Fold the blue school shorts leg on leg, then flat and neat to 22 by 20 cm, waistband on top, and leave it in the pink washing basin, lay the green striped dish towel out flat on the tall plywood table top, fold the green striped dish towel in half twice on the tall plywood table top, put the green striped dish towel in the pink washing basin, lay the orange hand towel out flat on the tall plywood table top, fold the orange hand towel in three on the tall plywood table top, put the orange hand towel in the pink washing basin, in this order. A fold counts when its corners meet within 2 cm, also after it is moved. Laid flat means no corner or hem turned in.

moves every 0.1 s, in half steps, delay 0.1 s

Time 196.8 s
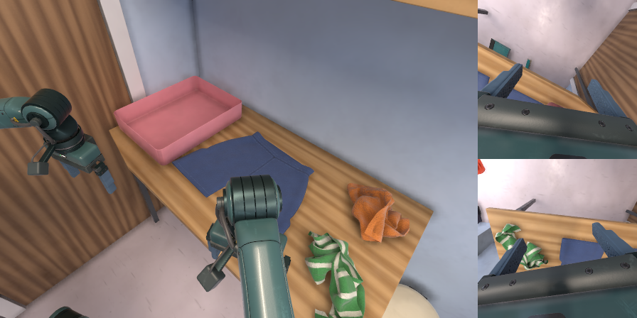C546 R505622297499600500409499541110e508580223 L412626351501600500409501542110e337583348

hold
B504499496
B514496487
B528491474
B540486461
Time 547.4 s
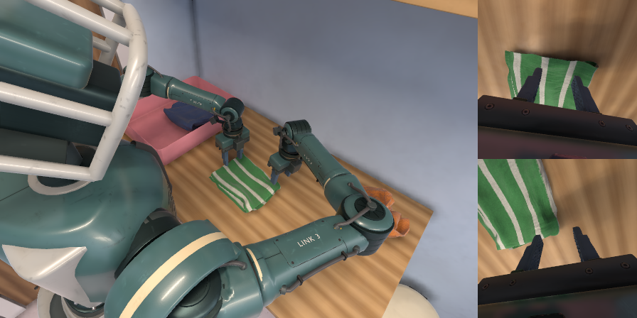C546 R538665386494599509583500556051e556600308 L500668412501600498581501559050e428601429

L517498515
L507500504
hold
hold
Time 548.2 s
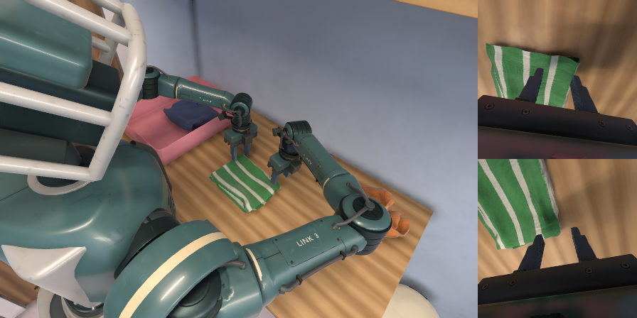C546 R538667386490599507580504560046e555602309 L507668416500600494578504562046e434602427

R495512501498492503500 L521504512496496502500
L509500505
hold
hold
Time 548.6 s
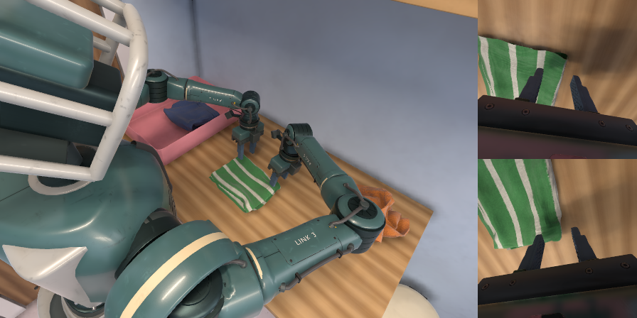C546 R537670387487599505577506564046e554603310 L511669418498600491577507564046e438602425

hold
hold
R500508500 L498508499
R498514499499500502500 L498516499
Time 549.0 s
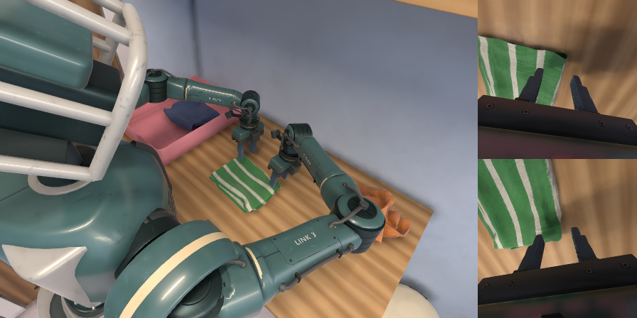C546 R537670386487599505577506563046e554603310 L511669418499600491577506564046e437603425

R497520498 L498520499
R497520498 L498518499
R498520496 L498518499
R497518498 L498518499502500501500
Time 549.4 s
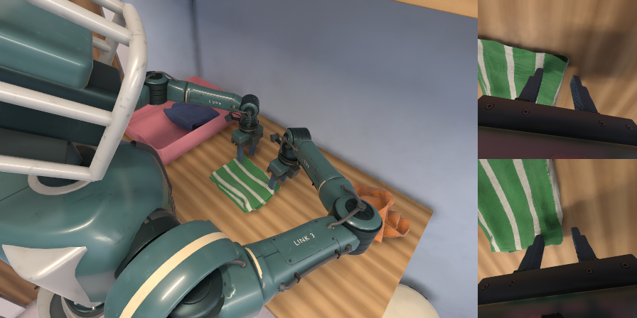C546 R536674386487599505577507563046e554606310 L511673418499600491577507564046e437605425

R497518498 L498516499
R497518498 L498516499
R498512496
R498504499
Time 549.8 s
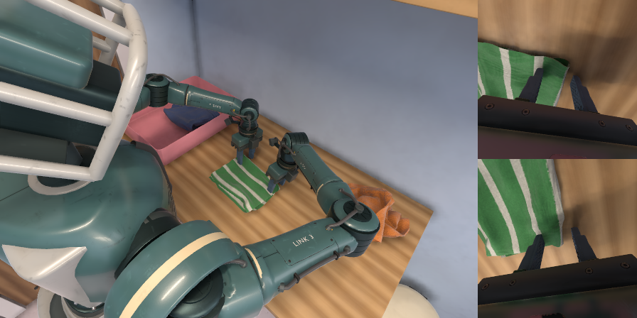C546 R535678385487599505577507564046e553607310 L511676418498600492577507564046e438606424

L500500500
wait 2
R500502500 L501502498
R500506500 L501506498
R500508500 L498508499
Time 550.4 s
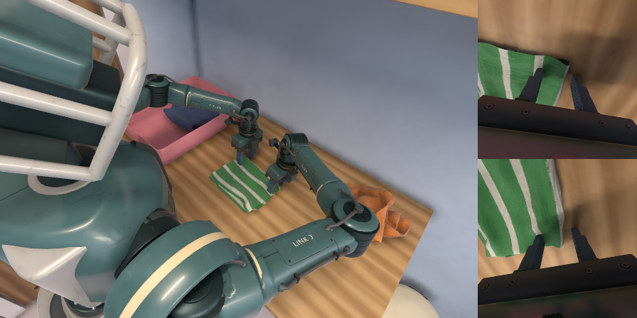C546 R535678385487599505577507563046e553608310 L511677418498600492577507564046e438606424

R499508502 L498508499
R499508502
R497508501
hold
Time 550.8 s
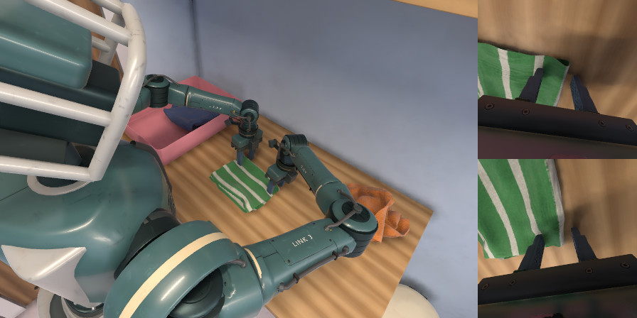C546 R535679386487599505577507563046e553608310 L511677418498600492577506564046e438606424

hold
hold
R498508499499500502495 L498506499499500502495
R497506498 L497506498
R495506497499500502490 L497506498500500500494
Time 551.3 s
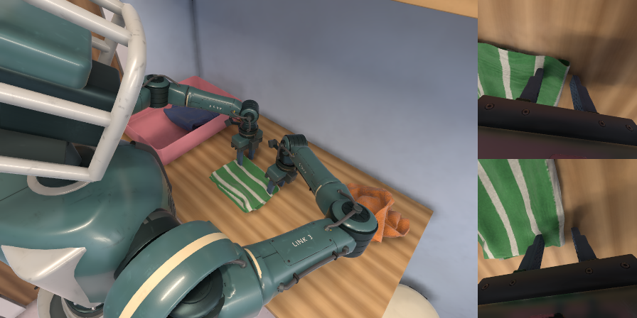C546 R535679386487599505577507563043e553608310 L510677418497600492577507564042e438606424

R491506495 L495506497
R494506494499500502492 L495506497499500497492
R494506494 L495506497
R496508495500500500495 L495506497500500500496
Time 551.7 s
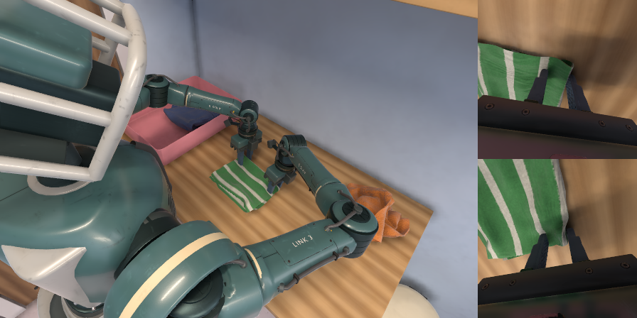C546 R534679385486599505577508563029e553608310 L509677417498600492577507563028e437606425

R496508495 L495506497
R496508495500500500493 L495506497500500500495
R494506494 L493506496
R498508496
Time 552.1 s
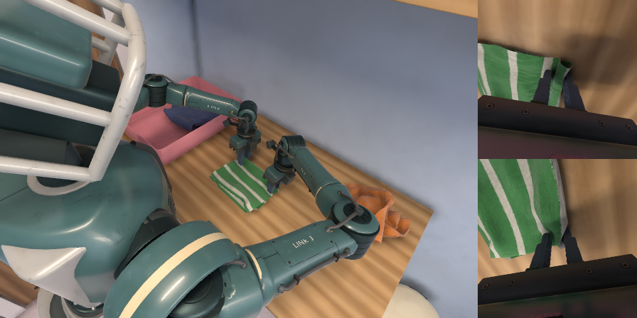C546 R533679384486599505577508564020e554608309 L509677416498600492577507563020e436606425

R502502501 L502502501
hold
hold
R502502501500500500503
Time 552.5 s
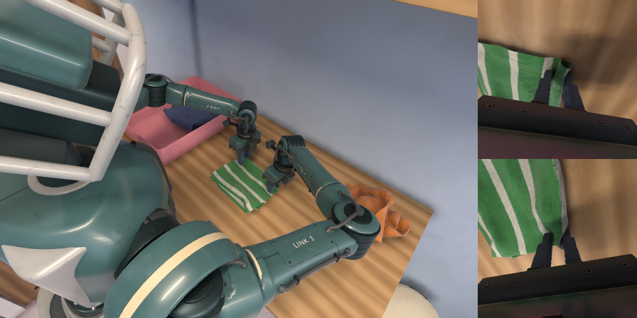C546 R533678384486599505577508564019e553608309 L509677416498600492577507563020e436606425

hold
R500502500500500500496
R500504500
R500506500500500500490 L500504500
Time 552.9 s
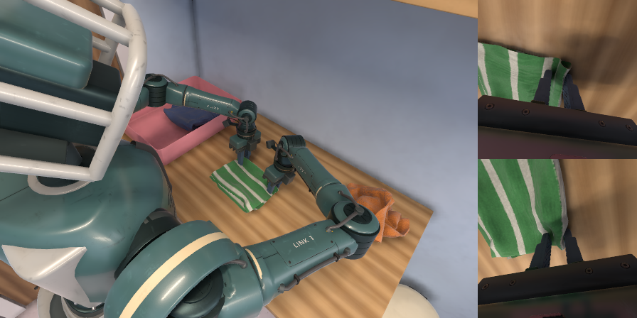C546 R533678384486599504577508564019e553608309 L509677416498600492577507563020e436606425

hold
R500508500500500500506 L502506501
hold
L500506500500500500497
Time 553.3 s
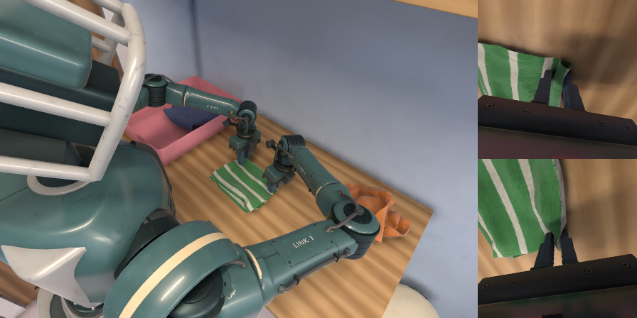C546 R533679384486599505577508564019e553608310 L509677416498600492577507563020e437606425

L500506500500500500509
hold
R500506500
R500506500500500500492 L500504500500500500492
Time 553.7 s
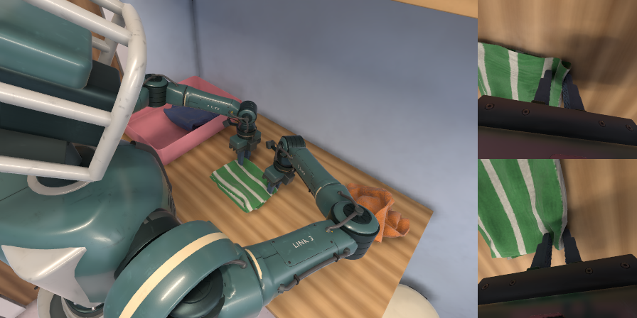C546 R533679384486599505577508564020e553608310 L509677416497600492577507563020e437606425

R498506499 L498504499
R498506496500500500493 L497506498500500500492
R496506495 L495506497
R496506495 L493506496500500500495
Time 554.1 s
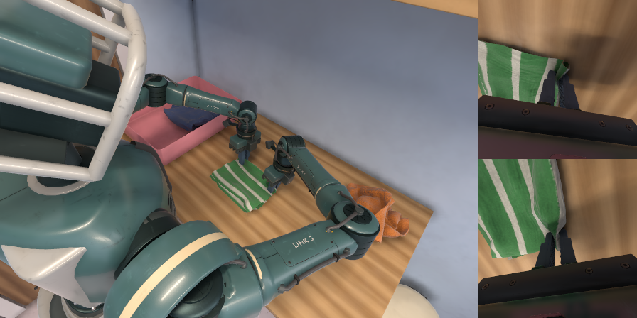C546 R532679384486599505577508564009e554608309 L509676416498600492577507563009e436606425

R494506494 L493506496500500500495
R494506494 L493506496
hold
hold
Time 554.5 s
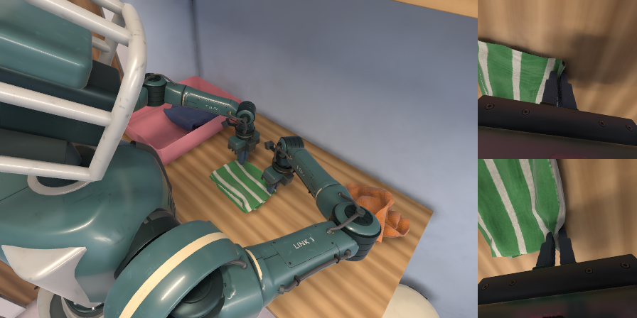C546 R532679383486599505577507564009e554608309 L508676415498600492577507564004e435606426

hold
L498504499
R498504499
R498502499 L498502499
hold
R498500499 L498500499
hold
hold
R500500500 L500500500500500500490
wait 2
L499502502
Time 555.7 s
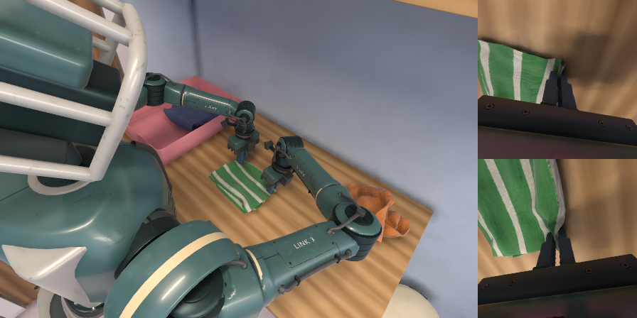C546 R531678383486599505577508564008e554608309 L507676415498600492577507564004e435606426

hold
hold
L500502500
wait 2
R500498500 L500500500
R500494500 L500496500
R500492500 L500494500
R500492500 L500494500
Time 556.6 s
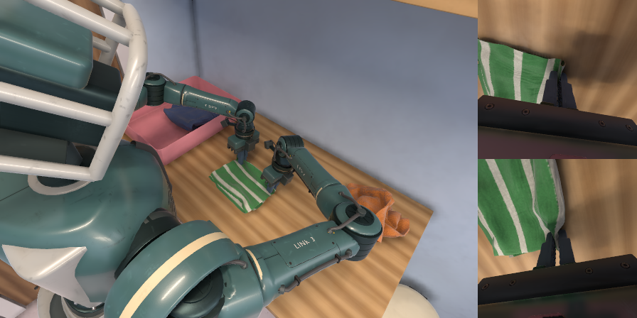C546 R531677383486599505577508564008e554607309 L507675415498600492577507564004e435605426

R500492500 L500494500
R500492500 L500494500
hold
hold
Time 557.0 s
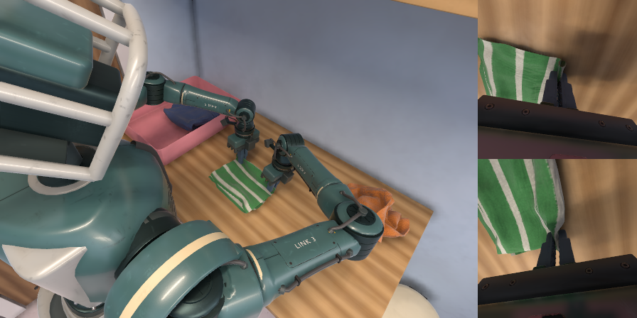C546 R531676383486599505577508564008e554607308 L507674415498600492577507564004e435605426

hold
R502492501501500498500 L502492504
R503482502502500497500 L504480505502500497500
R507468504503500495500 L508468507503502495500
R510460506503502495500 L509460508504502493500
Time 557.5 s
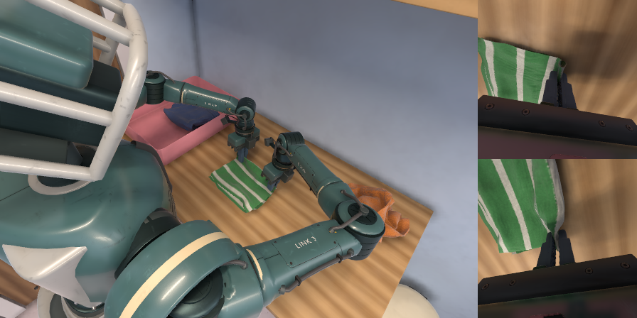C546 R532673383488599506577506564008e555605308 L508671415499600493577505563004e434603427

R514450511506502494500 L514452511506500494500
R517444515507502492500 L519444516507500492500
R520442517506500490500 L522442518508502491500
R520444517507500488500 L524444519507502488500
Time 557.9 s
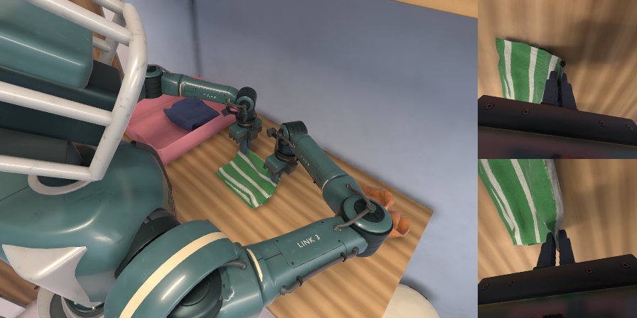C546 R535663386493599510578499563008e556599308 L511661418504600497578499563004e434598427

R524444519510502487500 L525444520508502486500
R528444519511502486500 L529444522511500486500
R529446522511500486500 L532446524511500486500
R531448523510500487500 L535448523510502487500
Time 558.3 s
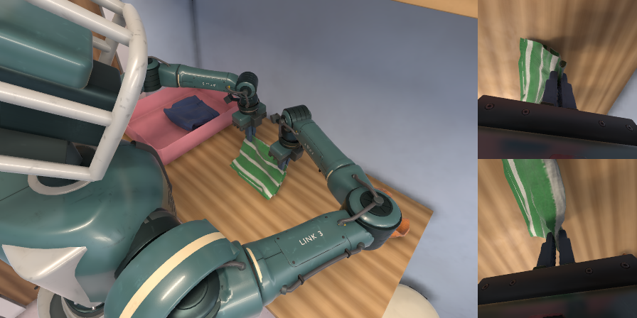C546 R540651390503599517577487562008e556593308 L517649422514599503577487562004e434593428

R534452525510502487500 L537452527511502486500
R536456526511502486500 L539456528511502486500
R537462527512502484500 L539462528512502484500
R539468528513502482500 L543468530513502482500
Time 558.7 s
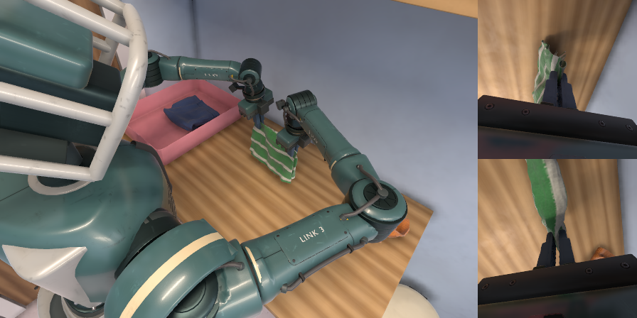C546 R548641395513596524576475560007e556588309 L525639428524597510576475559004e436589426

R543472530514504480500 L546474532514502480500
R543476530514504480500 L547476535514504480500
R541482529513504482500 L544480531513504482500
R534486525509502485500 L538486525510502483500
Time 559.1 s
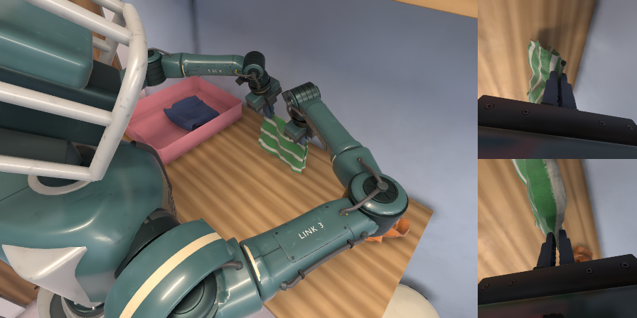C546 R557635401526591532573459555007e555586310 L534633435537591519573459555004e439588425

R527490521507502488500 L530492520508502486500
R518494513505502491500 L519496516507502492500
R510498506505500496500 L511498509
L503500502501500498500
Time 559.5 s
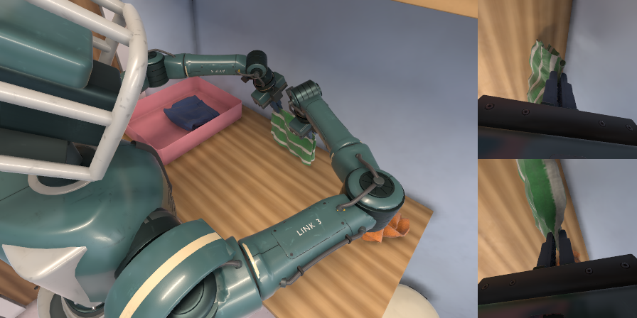C546 R562633405534587536570451552007e554586311 L540632439544587523570451551004e440589424

R500500500
L500500500
hold
hold
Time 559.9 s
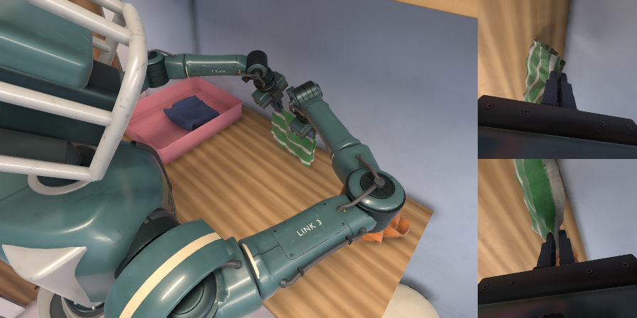C546 R562633405534587537570451552007e554586311 L540632439545586523570450551004e440589424

hold
hold
hold
hold
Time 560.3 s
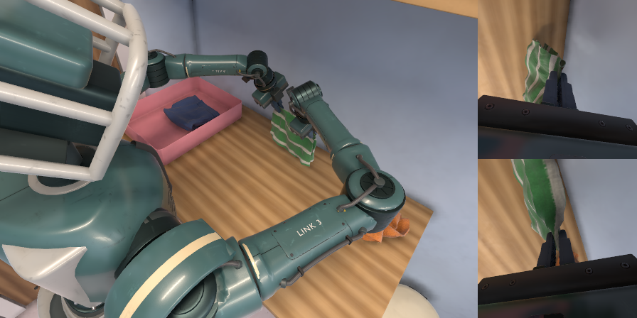C546 R562633405534587537570451552007e554586311 L540632439545587523570450551004e440589424

hold
hold
hold
hold
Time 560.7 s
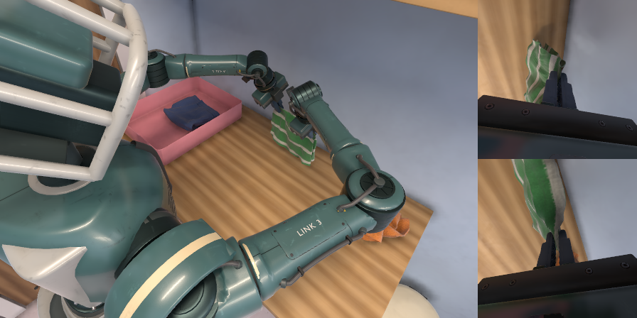C546 R562633405534587537570451552007e554586311 L540632439545587523570450551004e440589424

hold
hold
hold
hold
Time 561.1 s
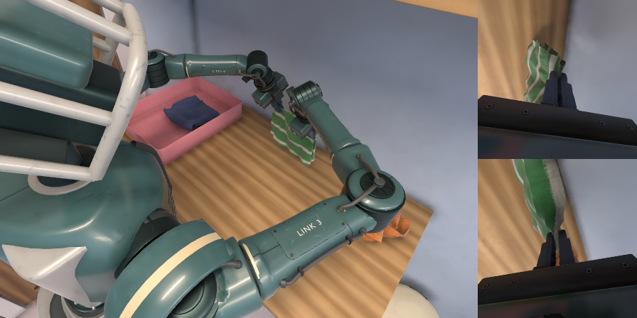C546 R562633405534587537570451552007e554586311 L540632439545587523570450551004e440589424

hold
hold
hold
hold
R505502503 L505502503
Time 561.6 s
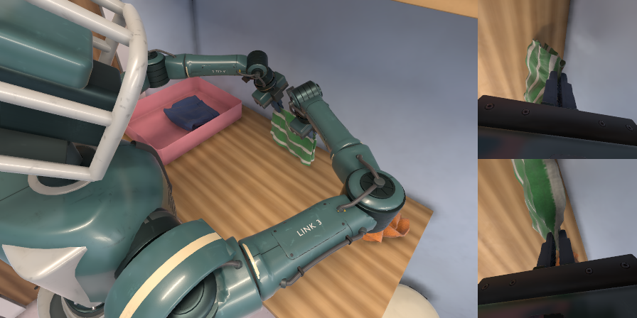C546 R562633405534587537570451552007e554586311 L540632439545587523570450551004e440589424

R510506506498502499500 L510506506501500498500
R513512510499502497500 L514512508
R514514511 L514516511499500497500
R514516511499500497500 L516518512499502497500
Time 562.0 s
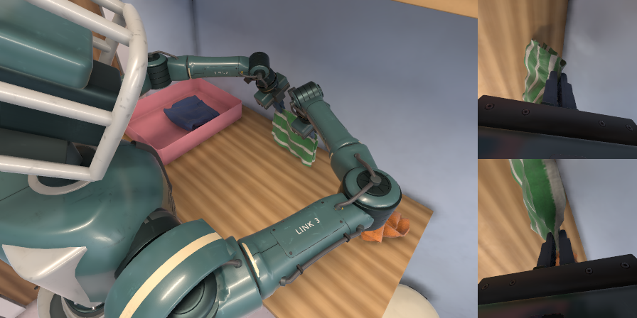C546 R564635407535586536570450551007e554587312 L542634440545586523570450551004e442590423

R514518511499502497500 L519520511500502496500
R513522510500502496500 L515524509500502496500
R510526506500502496500 L510528506500502496500
R502528501500502496500 L503530502500502496500
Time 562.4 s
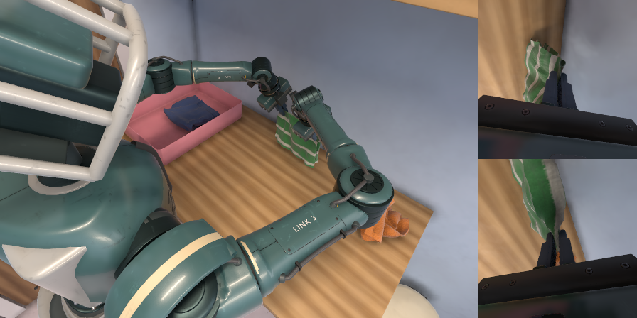C546 R567640409538586536569448551007e553589314 L546639442548585522569448550004e444594422

R493530496500502496500 L496534495500502496500
R483530490500502496500 L486534489500502496500
R475526483 L476528486500502496500
R471518478499502497500 L470520480e461502519
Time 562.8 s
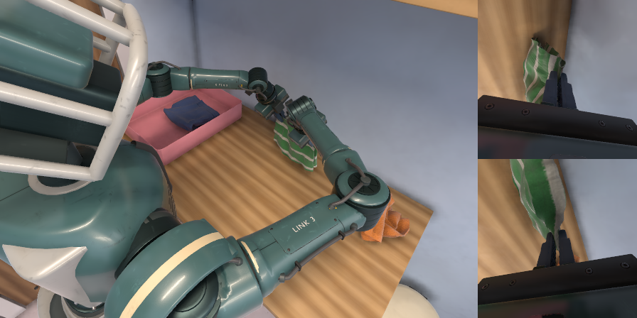C546 R564646407541584535568446550007e553591314 L543646441551583522568446549004e440597425

R469512477 L468512479499500497500
R467510478501500498500 L467508478
R465510477e506496490 L465510477501500498500
R463510476501500498500e506496490 L463510476
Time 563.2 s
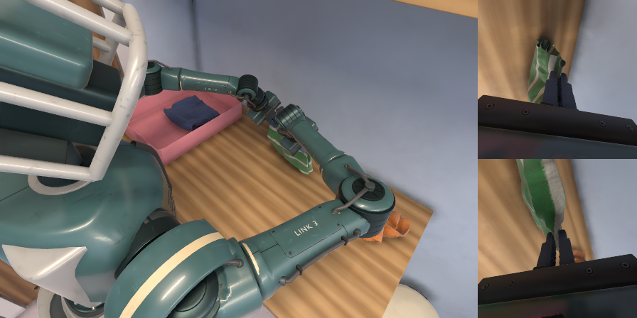C546 R557649402542584535568445550007e554591311 L536648436552582522567444549004e432597428

R467510478e505498487 L465510477501500498500
R467514478503500499500 L467512478
R468514479 L468514479503500499500
R468514479 L468512479
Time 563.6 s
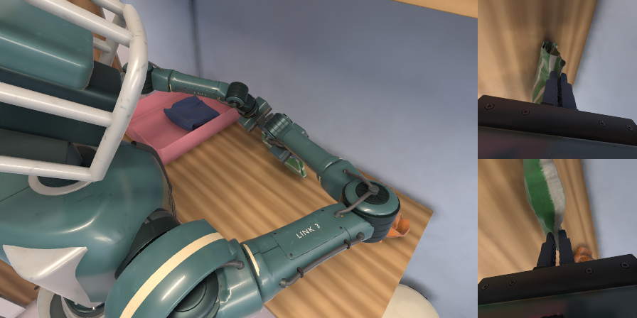C546 R550651397543583537567444549007e555592309 L529650431553582523566443549004e425598430

R470518480501498498500 L467516478
R470520480 L468518479501498498500
R470522480503498499500 L468520479503498499500
R472522481 L470520480503498499500e482506503
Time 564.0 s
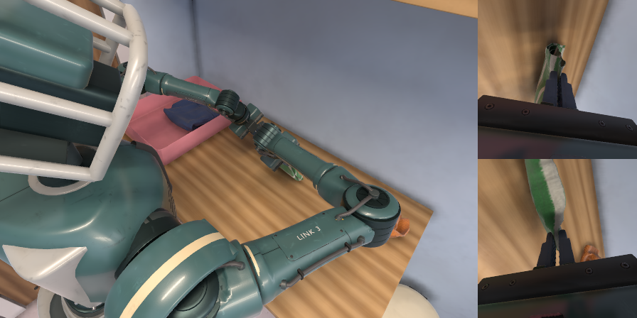C546 R543655393543582538566443549007e556594308 L522654427553581525566442548004e420600432

R474524482503500499500 L470522480e482504503
R475528483503498499500 L473524479503500499500
R475530483503498499500 L474528482503500499500
R477530484 L477528484503498499500
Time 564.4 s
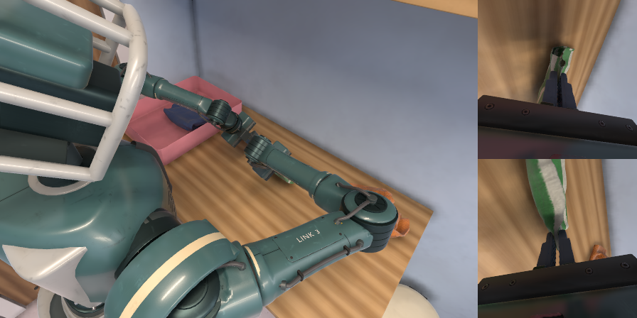C546 R538661389543581540565441548007e556598307 L516659423553580527565441548004e416602432

R478532487503500499500 L477530484
R479532488503498499500 L478530487503498499500
R483532490 L481530489
R485530491 L486528489501500498500e486528496
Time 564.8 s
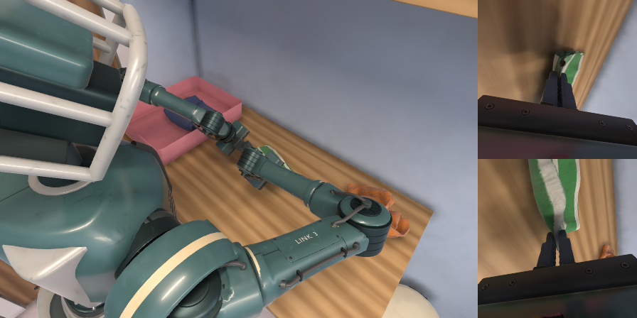C546 R533667387543580542564440548007e555602308 L512666420553580529564440548004e414606432

R488526493501500498500 L487524490501500498500e485536493
R491522492 L491520492e487530495
R492518493503500499500 L492518493501500498500e491524495
R493514496 L495514497e491520495
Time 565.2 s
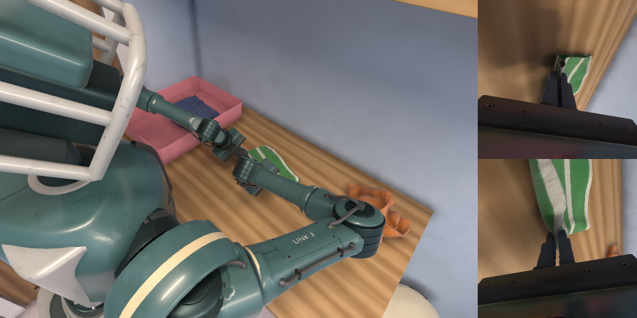C546 R531672385544579542564439547007e555605308 L509670418554579529564439547004e411612431

R497510498 L495510497e493516496
Le495512497
R500504500 L500502500
R500500500
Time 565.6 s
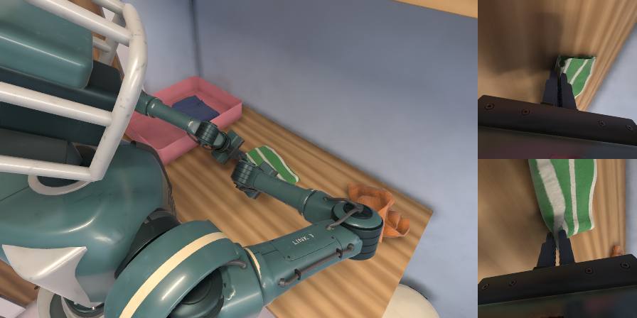C546 R531674385544579543564439547007e554606308 L509672418554579529563439547004e410615430

L500500500
R500498500500498500508 L500500500502500501511
hold
R500498500 L500498500
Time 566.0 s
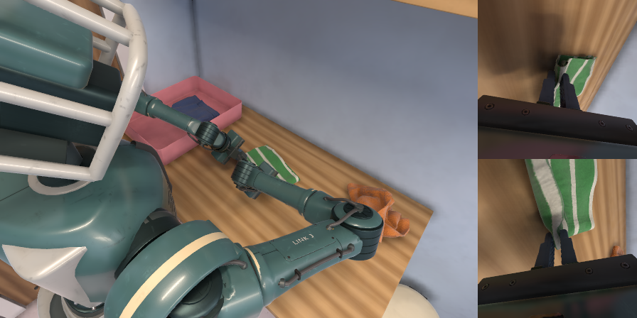C546 R531674385543579543564439548015e555606308 L509672418554579530564439547015e410615430

R500496500 L498496499
R500494500499500502497
R498496499 L498496499
R498498499499500502504 L497498501499500502503
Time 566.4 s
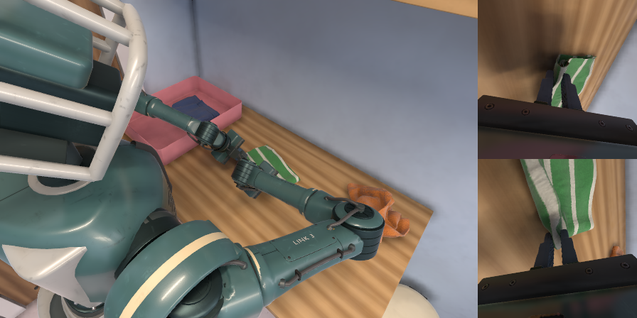C546 R531673385543580543564440548012e555605308 L509671418554579530564439547015e410615430

R497498498498500503500 L496498500497500505500
R495498497496498507505 L495500497496500507505
R492500493493500508500 L492500493496500507500
R491502492493500508503 L490502494495500509503
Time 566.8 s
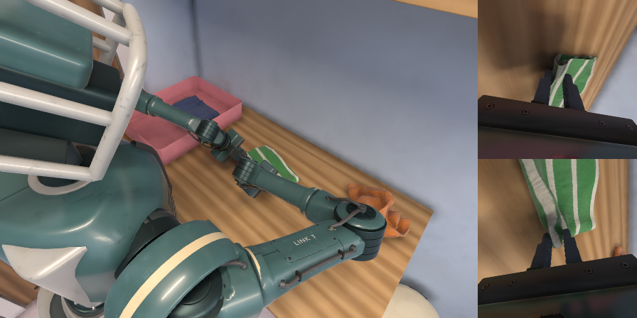C546 R529672384539583541566444550020e555605307 L507671417551582528566443548020e411614430

R486502492496500507500 L486500492495500509500
R486502489495500509503 L486500492495498509503
R486502489495500509500 L486502489493498508500
R485502491494500510504 L486502489492500509504
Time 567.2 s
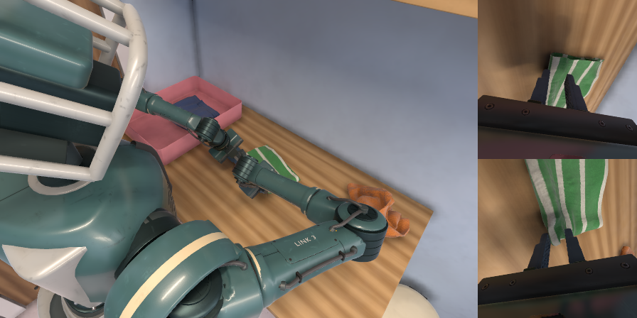C546 R527673382534586537569450552026e555605307 L504671415545586524569449551026e411613431

R483502490491500511500 L483502490493500512500
R484504488490500513505 L483502490492500514505e508486502
R482504487490500513500 L484504488489500514500
R482504487491500515504 L481506489491500515504
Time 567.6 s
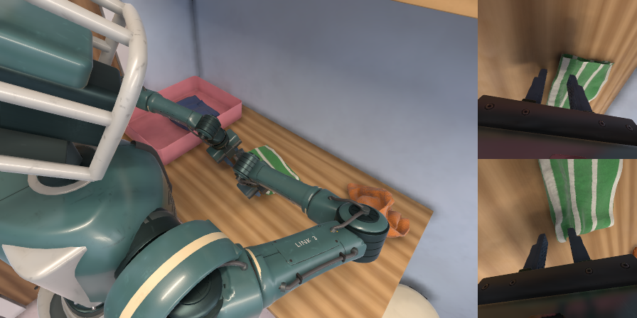C546 R523673379526591532574460554035e556605306 L501672413537591519574459554035e411611431

R481504489491498515500 L481506489492500514500
R482504487490500513503e503492499 L482504487492500514503
R482502487490500513500e503492499 L482500487489500514500
R481498489489500514503 L482498487489500514503
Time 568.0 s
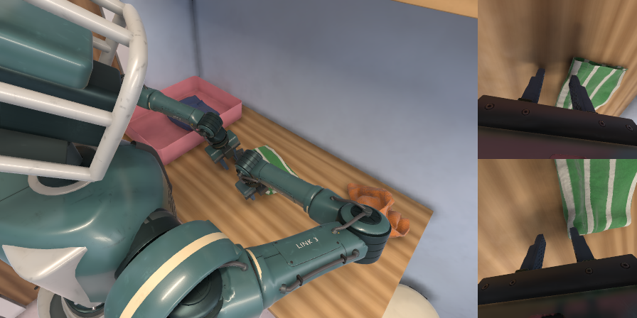C546 R519674377517595525577471557042e556604306 L497673410527595512577471556042e412610431

R484494488491500515500 L483494490492500514500
R486492489492500514500 L485492491492500514500
R489490491491500511500 L491490492490500513500
R495486497491500511500 L496486495491500511500
